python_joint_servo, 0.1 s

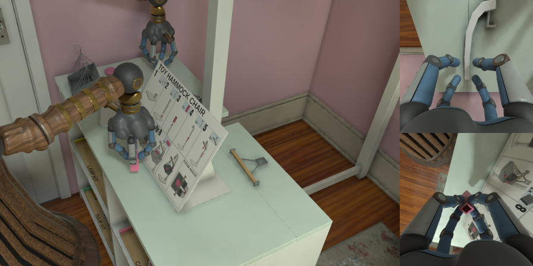R joints 32 11 -81 93 11 -95 42, 453 61 102, 0 0 -100, 99 14 0, 20, tips 0 -19 178, 20 0 178, 0 20 178, -20 0 178. L joints -86 -42 89 69 44 -74 58, 465 685 67, 0 -1 -100, -24 -97 1, 48, tips 0 34 178, 34 0 179, 0 -34 178, -34 0 179. Torso joints 614. Base. Camera 645 -913 1038, 1 76 -65, 100 3 5
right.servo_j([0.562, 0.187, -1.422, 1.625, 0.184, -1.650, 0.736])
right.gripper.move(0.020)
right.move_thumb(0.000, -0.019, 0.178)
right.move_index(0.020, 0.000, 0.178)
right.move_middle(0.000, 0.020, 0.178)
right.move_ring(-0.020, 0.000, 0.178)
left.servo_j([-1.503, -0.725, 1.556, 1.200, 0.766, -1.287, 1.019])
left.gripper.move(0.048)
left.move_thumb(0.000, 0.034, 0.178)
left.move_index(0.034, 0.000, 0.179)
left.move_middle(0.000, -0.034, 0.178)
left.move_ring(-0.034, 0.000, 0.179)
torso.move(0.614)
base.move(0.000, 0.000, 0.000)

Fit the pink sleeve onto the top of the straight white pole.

right.servo_j([0.500, 0.215, -1.393, 1.635, 0.211, -1.672, 0.773])
right.gripper.move(0.005)
right.move_thumb(0.000, -0.010, 0.174)
right.move_index(0.007, 0.000, 0.172)
right.move_middle(0.000, 0.007, 0.171)
right.move_ring(-0.008, 0.000, 0.172)
left.servo_j([-1.504, -0.725, 1.556, 1.199, 0.766, -1.286, 1.018])
left.gripper.move(0.049)
left.move_middle(0.000, -0.033, 0.178)
left.move_ring(-0.034, 0.000, 0.178)
